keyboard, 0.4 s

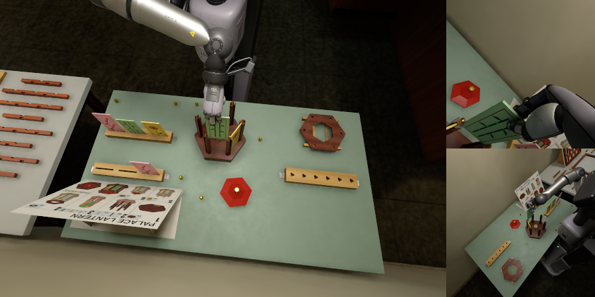R -12 526 295, 0 100 -2, -17 -2 -99, 0, tips 12 31 104, 20 42 106, 5 44 105, -8 36 47. Base. Camera 865, 1 93 36, 100 -1 0

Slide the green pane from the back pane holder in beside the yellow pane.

> f26 w1
